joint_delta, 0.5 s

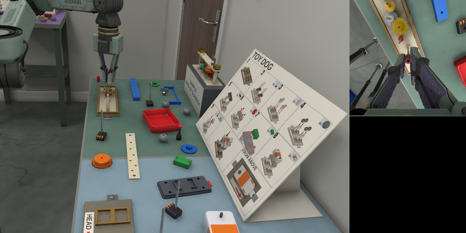R joints -79 109 65 131 59 95 -111, 538 36 99, 0 0 -100, 79 -61 0, 9. Torso joints 544. Base. Camera 276 -950 497, 42 78 -46, 90 -43 10

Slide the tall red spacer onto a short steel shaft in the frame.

R500494514510513490498491 B500500500
